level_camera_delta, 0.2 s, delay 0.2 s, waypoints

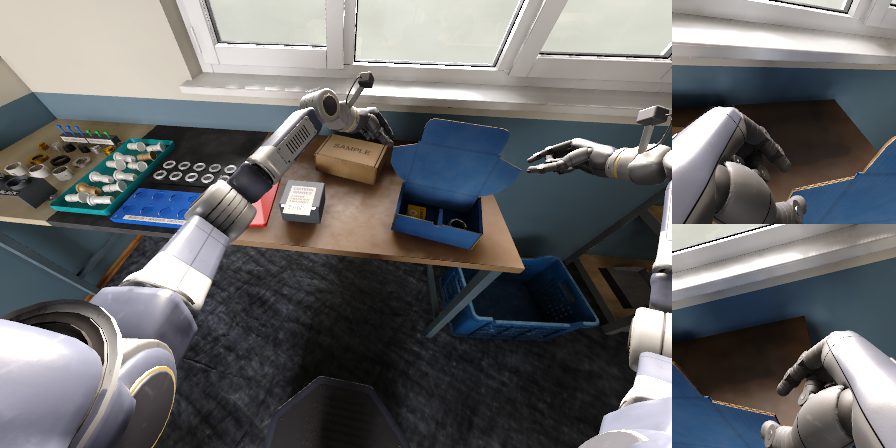R 490 367 498, -68 65 34, 45 0 89, 14, tips 15 26 124, 15 67 125, 6 43 74, -10 40 66, -21 39 60. L 149 366 612, 75 65 -14, -18 0 -98, 14, tips 15 -27 124, 15 -66 125, 6 -44 74, -10 -40 66, -21 -39 59. Base. Head 10 50. Camera 576, 0 77 64, 100 0 0

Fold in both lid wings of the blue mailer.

R500500500500500500501t500500500i500501500m500500500r500500499l500500500 L500500500500500500502t500502500i500498500m500500500r500500500l500500500 B500500500 E500500
